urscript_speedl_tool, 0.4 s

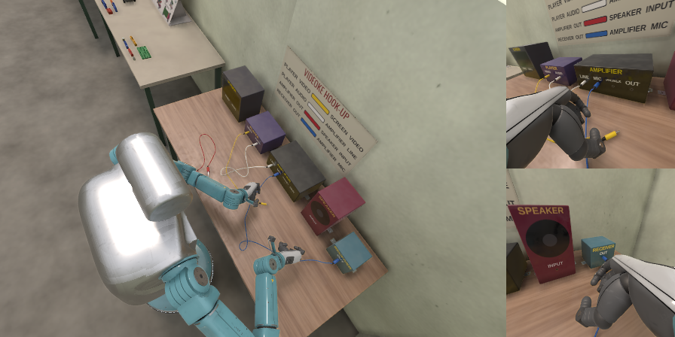R 302 1080 253, 15 77 63, 97 0 -23, 15, tips 18 26 106, 17 68 108, 7 44 74. L 173 1120 487, 52 85 -9, -18 0 -98, 15, tips 17 -26 107, 17 -68 108, 6 -43 74. Base. Camera 1196, 11 86 50, 99 -13 0

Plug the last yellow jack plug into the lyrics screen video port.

speedl(in_tool([0.000, 0.000, 0.000, 0.00, 0.00, 0.00]), a=5) # right
rq_move(215) # right
set_thumb([0.000, 0.000, 0.000]) # right
set_index([0.000, 0.000, 0.000]) # right
set_middle([0.000, 0.000, 0.000]) # right
speedl(in_tool([-0.014, -0.003, 0.024, 0.00, 0.00, 0.00]), a=5) # left
rq_move(216) # left
set_thumb([0.000, 0.000, 0.000]) # left
set_index([0.000, 0.000, 0.000]) # left
set_middle([0.000, 0.000, 0.000]) # left
set_base([0.000, -0.001, 0.000])
